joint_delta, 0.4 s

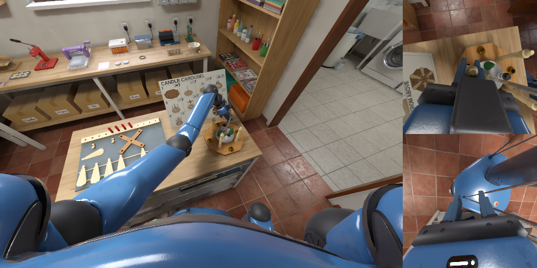R joints 1 -46 132 0 -106 -40, 83 -216 697, -34 1 -94, -58 79 22, 40. L joints -23 51 53 31 -87 -64, 656 -154 897, 2 -57 -82, -100 -1 -2, 19. Torso joints 582. Base. Camera 103 1 1498, 58 2 -82, 3 -100 0

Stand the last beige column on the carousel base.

R502500500500500499500 L492512468502513502481 B500500500
